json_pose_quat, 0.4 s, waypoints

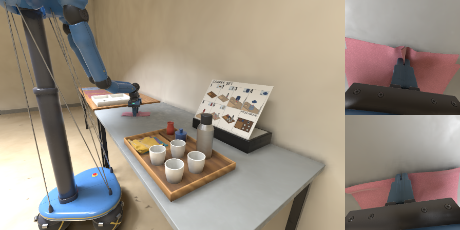R 442 26 814, 0 0 -100, -87 49 0, 2. L 494 115 814, 1 0 -100, 87 -49 1, 2. Base. Camera -15 -1266 1233, 52 80 -30, 84 -54 2
{"right": {"position": [0.442, 0.026, 0.814], "rotation": [0.001, 0.507, -0.862, 0.001], "gripper": 0.002}, "left": {"position": [0.494, 0.115, 0.814], "rotation": [0.004, 0.864, 0.504, 0.005], "gripper": 0.002}, "base": [0.000, 0.000, 0.000]}

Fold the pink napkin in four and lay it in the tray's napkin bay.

{"right": {"position": [0.444, 0.026, 0.829], "rotation": [0.002, 0.507, -0.862, 0.002], "gripper": 0.001}, "left": {"position": [0.492, 0.115, 0.827], "rotation": [0.003, 0.864, 0.504, 0.004], "gripper": 0.000}}
